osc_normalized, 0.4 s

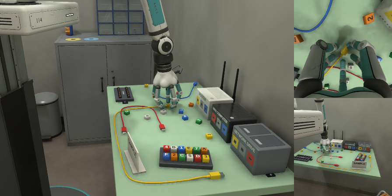R 518 260 21, 12 5 -99, 7 -100 -4, 44, tips 0 -30 147, 29 -9 146, 18 24 147, -18 24 147, -29 -9 147. Base. Camera 658 -753 472, -20 90 -39, 97 23 1

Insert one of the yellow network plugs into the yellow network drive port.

[0.001, -0.001, -0.020, 0.002, -0.005, 0.001, 0.63, 0.000, 0.058, 0.000, 0.000, 0.000, 0.000, -0.031, -0.043, 0.004, 0.031, -0.043, 0.004, 0.053, 0.021, 0.004, 0.000, 0.000, 0.000]
